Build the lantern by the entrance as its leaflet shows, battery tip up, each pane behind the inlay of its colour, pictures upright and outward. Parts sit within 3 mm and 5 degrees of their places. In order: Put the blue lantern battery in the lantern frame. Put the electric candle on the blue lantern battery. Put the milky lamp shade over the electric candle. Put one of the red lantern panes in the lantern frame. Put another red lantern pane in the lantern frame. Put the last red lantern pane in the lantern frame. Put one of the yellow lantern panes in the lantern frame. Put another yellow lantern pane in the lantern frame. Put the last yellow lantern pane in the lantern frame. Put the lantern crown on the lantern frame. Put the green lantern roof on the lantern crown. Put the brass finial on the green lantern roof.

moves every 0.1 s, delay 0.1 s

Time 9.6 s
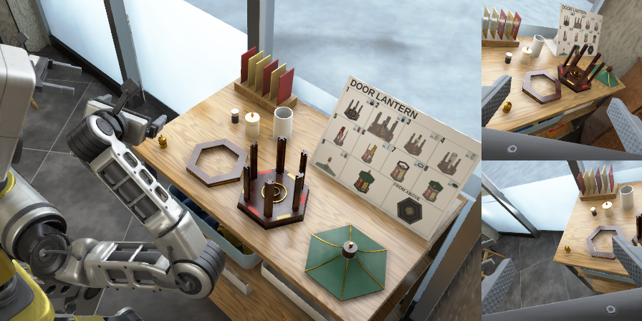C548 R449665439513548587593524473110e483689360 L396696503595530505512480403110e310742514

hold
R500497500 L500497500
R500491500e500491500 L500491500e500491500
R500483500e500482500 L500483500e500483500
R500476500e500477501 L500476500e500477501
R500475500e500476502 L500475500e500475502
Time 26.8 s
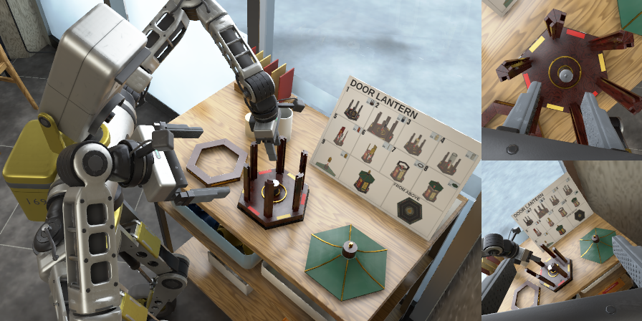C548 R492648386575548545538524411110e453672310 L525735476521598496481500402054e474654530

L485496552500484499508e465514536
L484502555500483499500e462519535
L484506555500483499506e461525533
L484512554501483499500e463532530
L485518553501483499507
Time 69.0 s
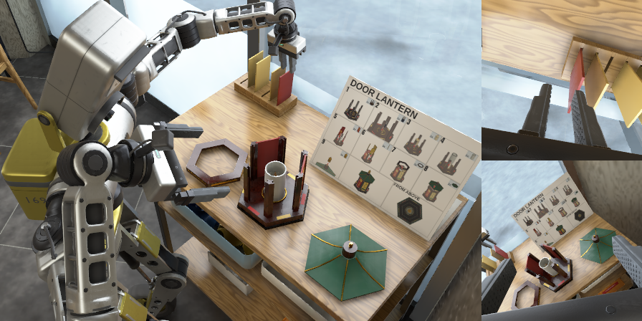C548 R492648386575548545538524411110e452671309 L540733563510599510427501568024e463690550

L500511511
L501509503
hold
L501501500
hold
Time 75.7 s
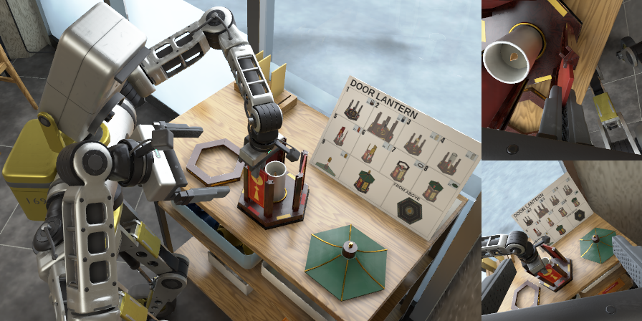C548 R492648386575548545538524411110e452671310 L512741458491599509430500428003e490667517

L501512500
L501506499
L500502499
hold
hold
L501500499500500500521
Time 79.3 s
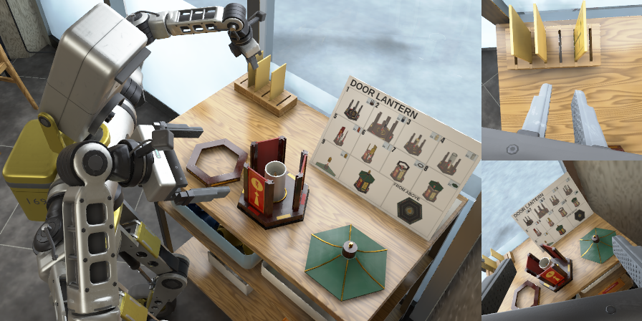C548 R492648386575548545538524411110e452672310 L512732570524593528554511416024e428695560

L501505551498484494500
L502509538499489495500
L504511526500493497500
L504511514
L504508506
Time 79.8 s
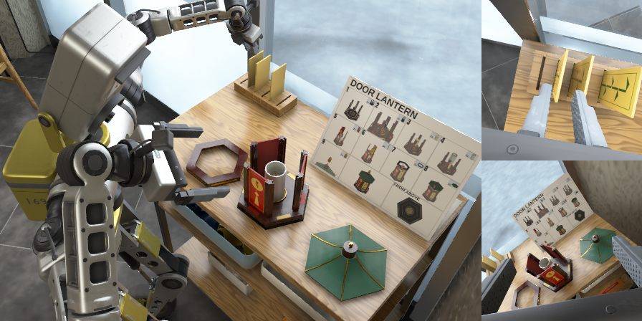C548 R492648386575548545538524411110e452672310 L512736591524592530571504430024e428694560

hold
L501501500
hold
hold
L501503501
L502507502
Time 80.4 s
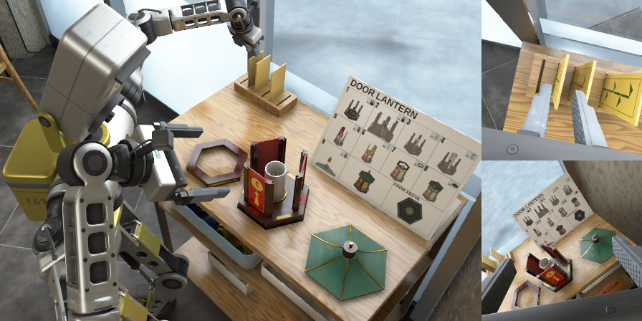C548 R492648386575548545538524411110e452672310 L513738592525592530571504430024e429694560

L503512504500501500500
L504517506
L505519506
L505519506
L504515505
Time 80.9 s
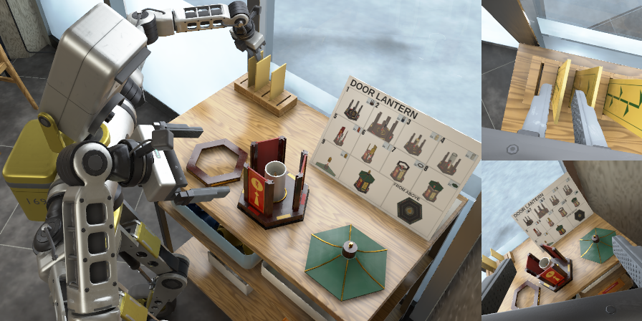C548 R492648386575548545538524411110e452672310 L515745594525592530571504429024e431693560

L503510503
hold
hold
L500500500
L500500500500500500476
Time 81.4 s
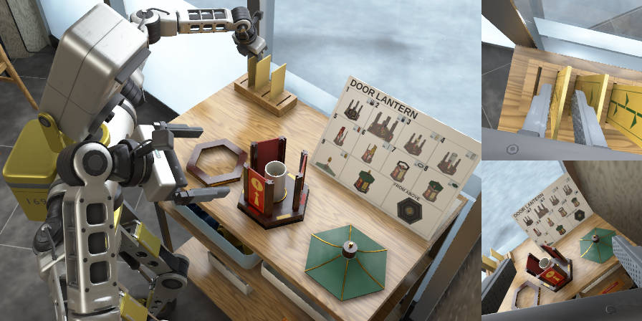C548 R492648386575548545538524411110e452672310 L516750596525592530571504429024e433692560

hold
hold
L500500500
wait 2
L500496500
L500490499
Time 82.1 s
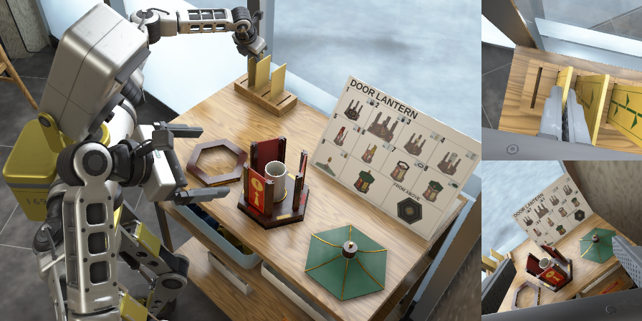C548 R492648386575548545538524411110e452672310 L516750596525592530571504429003e434692560

L501480499
L501471499
L501460499
L500452500
L500446500
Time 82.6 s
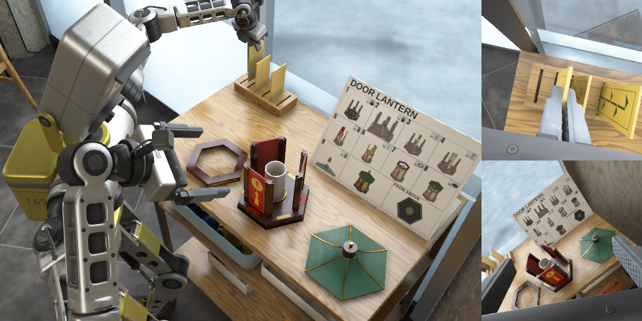C548 R492648386575548545538524411110e452672310 L517734595525592530571504429003e433691560

L501443499500500500500
L502446494500502500500
L503453487500505500500
L507466474500510500500
L510478461500516500500
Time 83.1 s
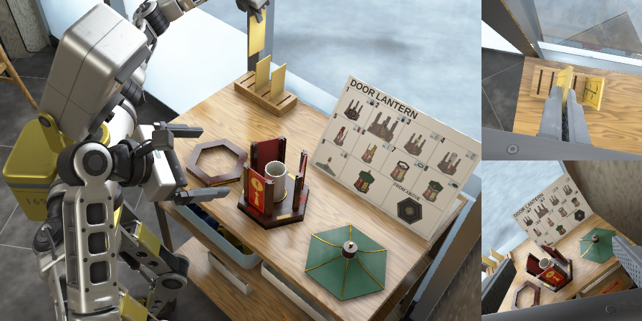C548 R492648386575548545538524411110e452672310 L517706591527592528567503425003e439686559

L512489449500520500500
L514495442499523500500
L514498439499525500500e501495498
L514498438499525500500
L513498438499524499500
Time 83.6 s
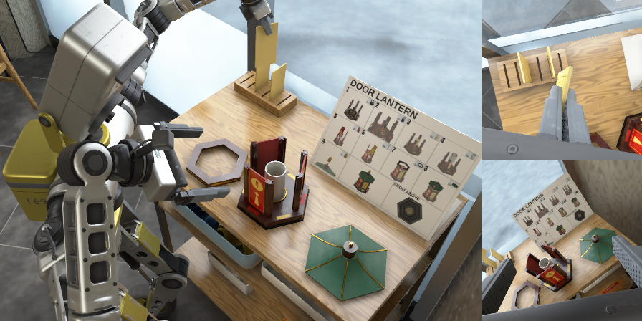C548 R492648386575548545538524411110e452672310 L524701562536592515531503405003e440684558

L513499438498524500500
L514498438498525500500
L514498438499525500500
L513499438499525500500e520484491
L512498438499524500500
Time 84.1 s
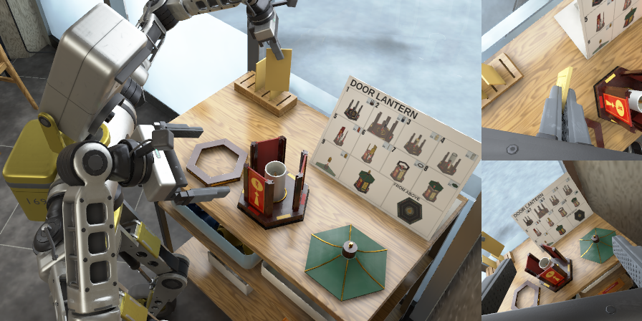C548 R492648386575548545538524411110e452672310 L531700528539592496486502401003e448679556

L512497438499524500500
L512498439499524500500
L512499441499524500500
L510501444499522500500e527487480
L508505455499518500500e522491483
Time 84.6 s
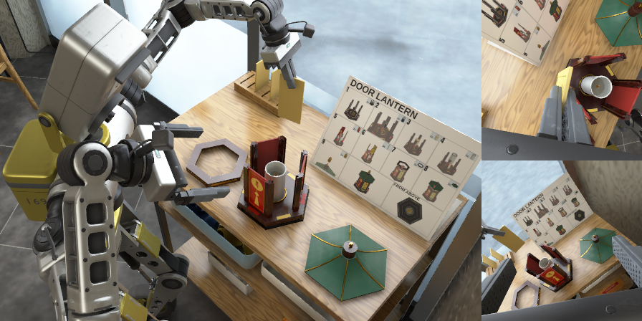C548 R492648386575548545538524411110e452672310 L538699495532592479443501418003e462671548

L506509468499513500500e516497488
L504513482499507500500
L501514493499503500500
L500511498
L500507500
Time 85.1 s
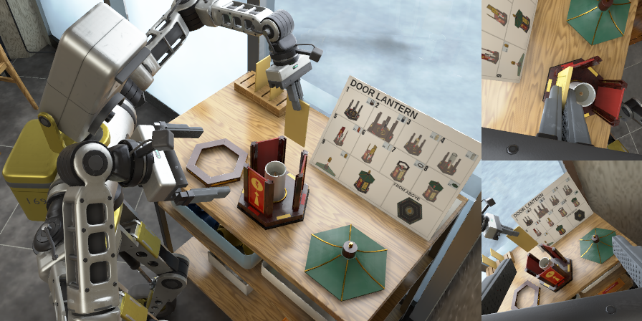C548 R492648386575548545538524411110e452672310 L540705482528592472430500428003e470669542

L500503500
hold
hold
L500501501
L500502501
L500506500
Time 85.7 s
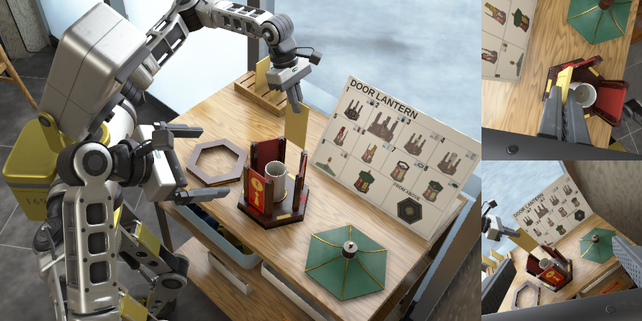C548 R492648386575548545538524411110e452672310 L540707482528592472430500428003e470670542

L500510500
L500516500501500500500
L499522499
L500530499
L500536500
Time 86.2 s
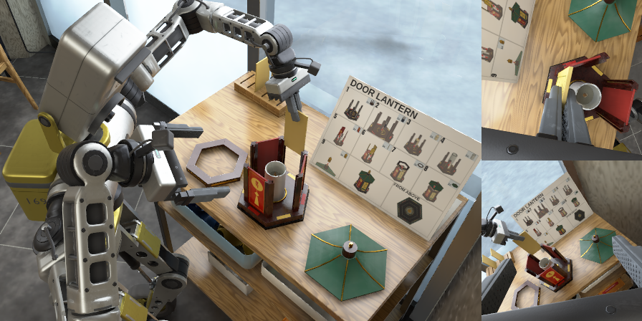C548 R492648386575548545538524411110e452672310 L540715482528592473430501428003e470673543

L500540500
L500540500e501512502
L500540500e501509501
L500537500
L499530500
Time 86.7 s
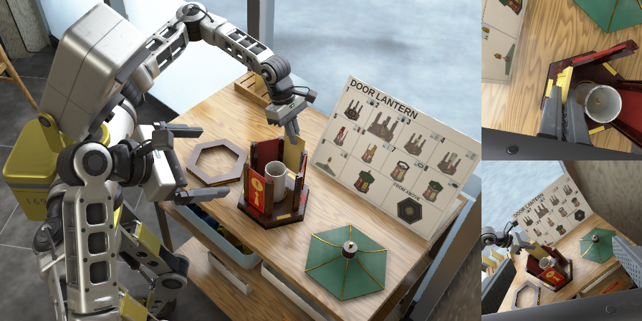C548 R492648386575548545538524411110e452672310 L540737482528592473430500428003e470679544

L499521500
L499513500
L500507500
hold
hold
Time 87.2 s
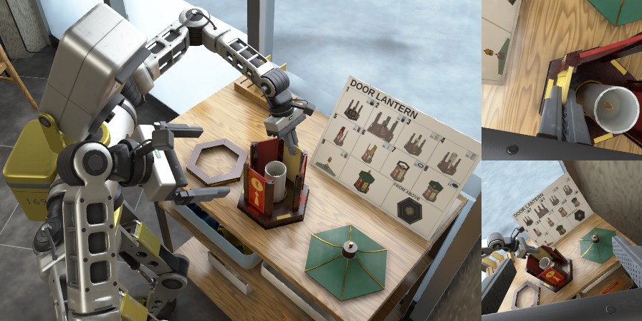C548 R492648386575548545538524411110e452672310 L540746482528592473430500428003e471683544

L500500500500500500521
hold
hold
hold
hold
hold
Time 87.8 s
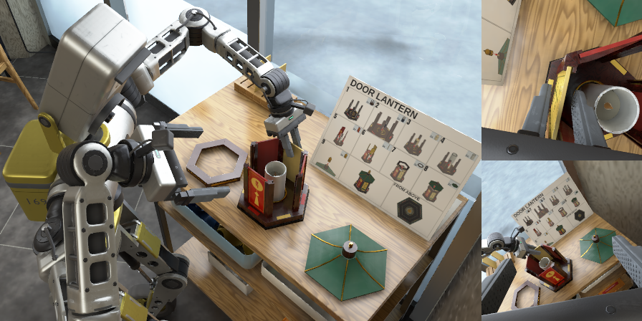C548 R492648386575548545538524411110e452672310 L540746482528592473430500429024e471683544

hold
L500495500
L500488500
L499478503500499500500
L499471507500497500500
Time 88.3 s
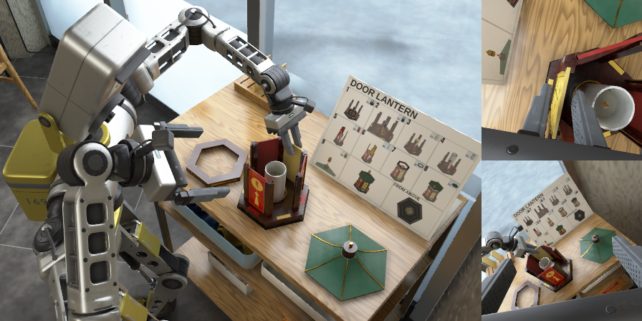C548 R492648386575548545538524411110e452672310 L540742482528592473430500428024e471682544

L499471518500491500500
L498477531500484500500
L497486545501477500500
L495495555501473500500e473502515
L494500559501470500500
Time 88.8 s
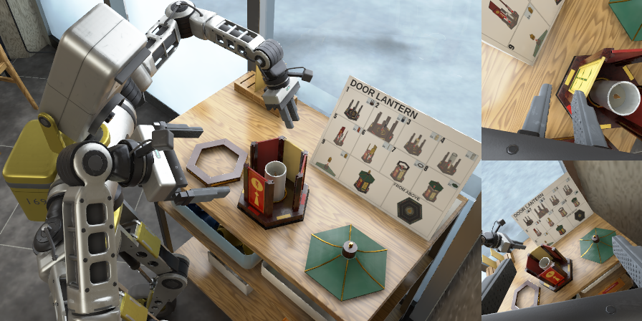C548 R492648386575548545538524411110e452672310 L538730499535592483453501412024e462680550

L494501560501469500500
L494501561501469500500
L494501561501469500500
L493501561501470500500
L493502561501470500500
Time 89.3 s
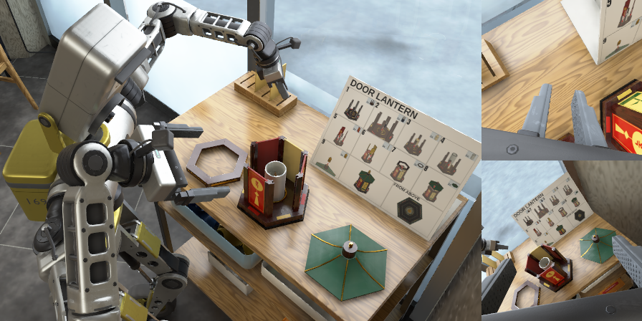C548 R492648386575548545538524411110e452672310 L535731532538592506510502400024e448684556

L492502561501469500500
L492502559501470500500
L493504555501473500500
L495507549501476501500
L498510537501482501500e505497498
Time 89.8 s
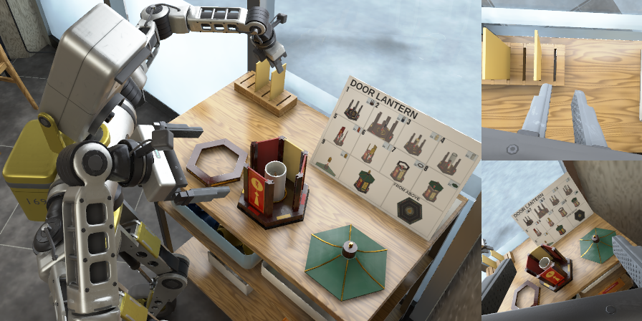C548 R492648386575548545538524411110e452672310 L531732564529592525560503420024e443687558

L501512524501490500500e505495498
L502511512501496499500e504497499
L502508505e501501500
L501504501500500500500
hold
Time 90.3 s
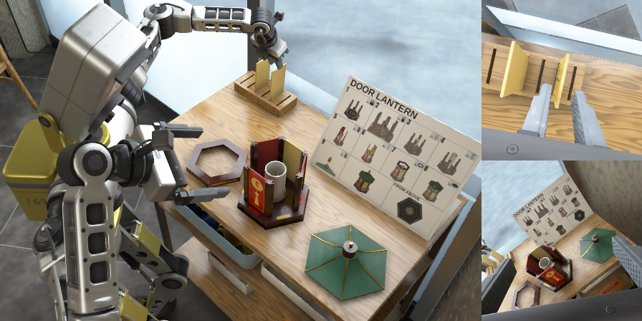C548 R492648386575548545538524411110e452672310 L531738574525592530571503430024e445686557

hold
L501503501
L503507502
L504512504
L505517506
L505519507
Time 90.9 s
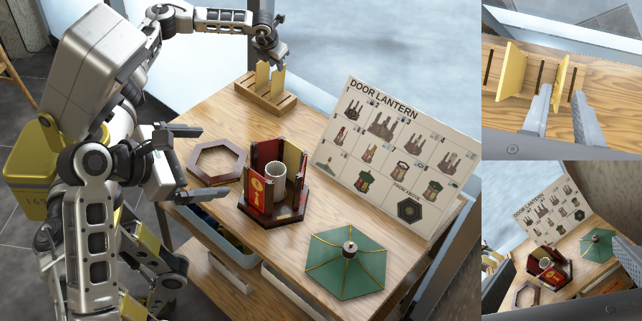C548 R492648386575548545538524411110e452672310 L532741574525592530571503429024e446686557

L505519506
L504515504
L503510503
L501504502
L500501501
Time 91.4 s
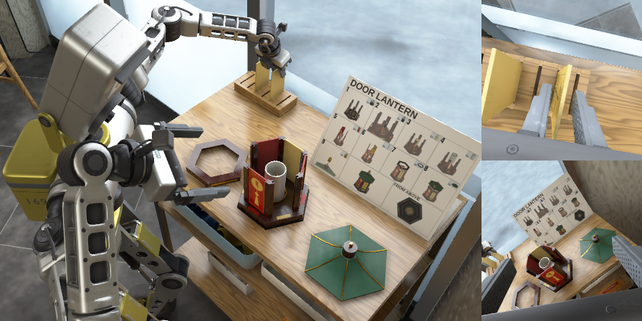C548 R492648386575548545538524411110e452672310 L535749577525592530571503429024e450687556

L500500500500500500476
hold
hold
hold
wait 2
L500496500
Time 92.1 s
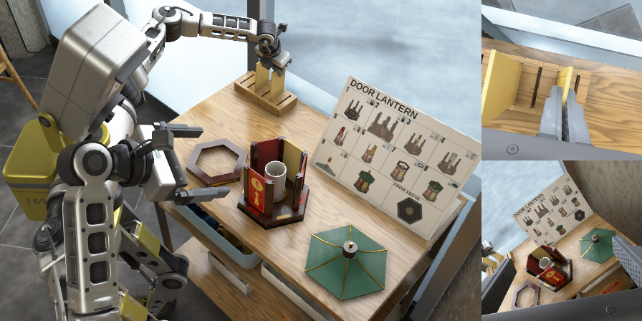C548 R492648386575548545538524411110e452672310 L535750577525592530571504430003e450687556

L500490499
L500481497
L500474494500499499500
L497469484500498499500
L494469473499496500500
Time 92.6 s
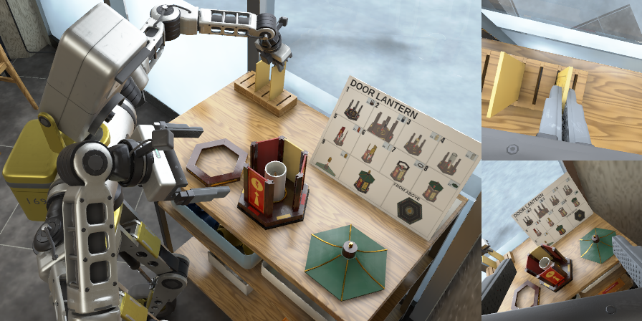C548 R492648386575548545538524411110e452672310 L535742576525592530571504430003e449686556

L490471461500494500500
L488474452500492500500
L486475448499492500500
L486475446499492500500e508488496
L486475445499491500500
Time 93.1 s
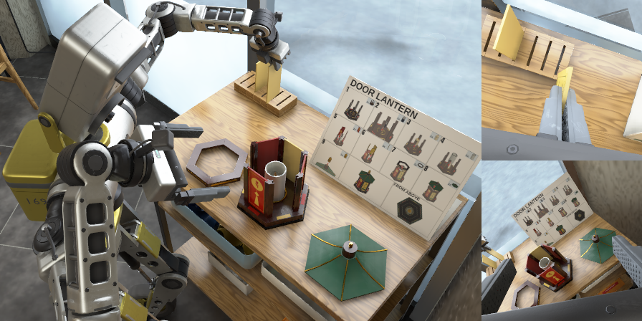C548 R492648386575548545538524411110e452672310 L529727554523592532579502438003e448684556

L486475445499491500500
L486476445500492501500
L485476445500492500500
L486475445499492500500e525476482
L486476445499492500500e524469478
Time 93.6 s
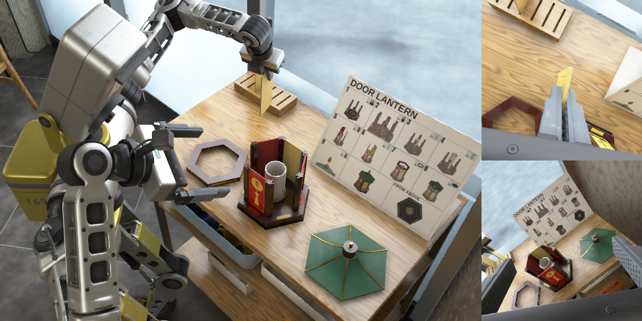C548 R492648386575548545538524411110e452672310 L521713525518592536587501451003e457675551

L486479444499491500500e521459472
L485482443499491500500e517454466
L485486443499491500500e515455461
L485491444499491500500e514461458
L487498451499492500500e514473462
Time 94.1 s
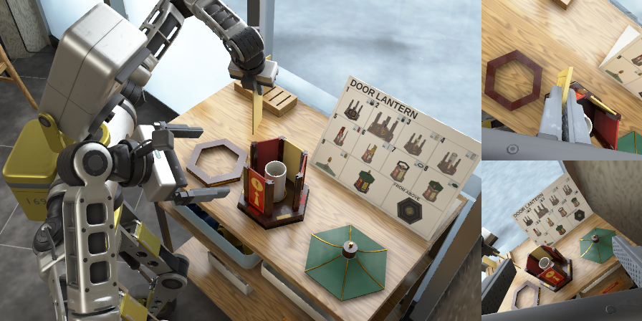C548 R492648386575548545538524411110e452672310 L513702495513592537594500466003e468654535

L489504460499494500500e514485469
L493509474499496500500
L497512486
L499511495
L500507499
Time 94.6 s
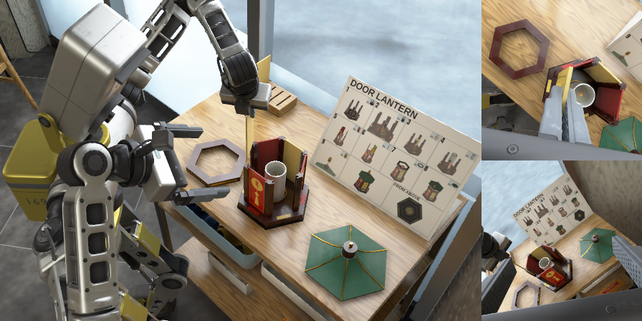C548 R492648386575548545538524411110e452672310 L508704477510592538597500475003e474646521

hold
L500501500
hold
hold
L500501500
L500502500
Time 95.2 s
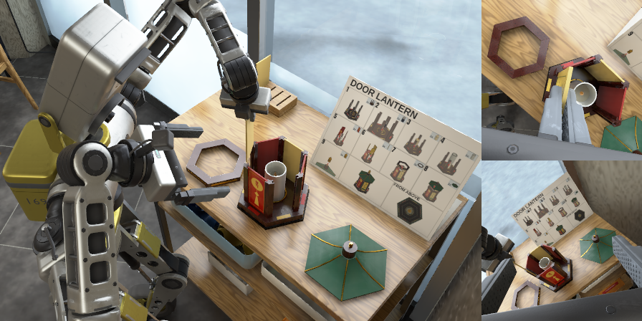C548 R492648386575548545538524411110e452672310 L508706476510592538597500475003e474647521

L500504501
L500506501
L500507501
L500506500
hold
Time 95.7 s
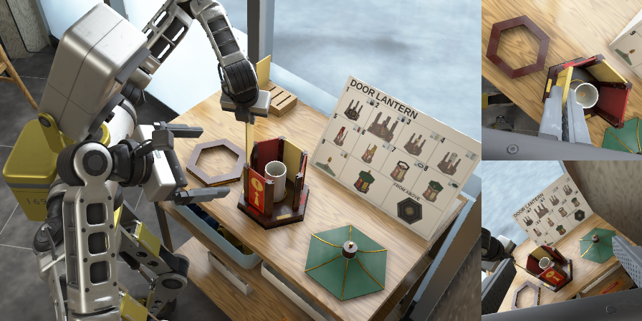C548 R492648386575548545538524411110e452672310 L508709477510592538597500475003e475648522

hold
hold
L500502500
L500505500
L500511500501499501500
L501517500
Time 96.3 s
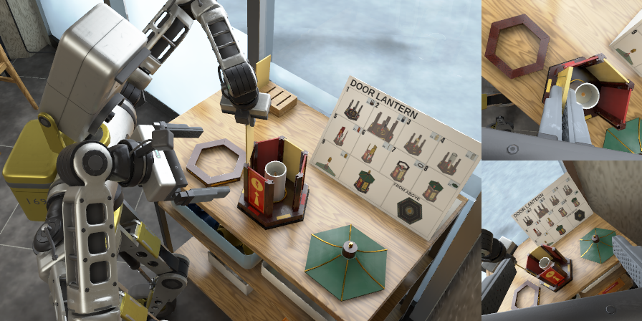C548 R492648386575548545538524411110e452672310 L508711477510592538597500475003e476648522

L501524500
L500530500
L500534500
L500535500
L500535500e510511495
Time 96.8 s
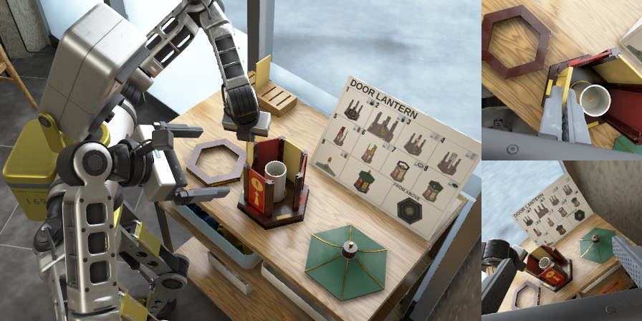C548 R492648386575548545538524411110e452672310 L509727477509592539597501476003e481654520

L500534500
L500530500
L500525500
L500517500
L500511500
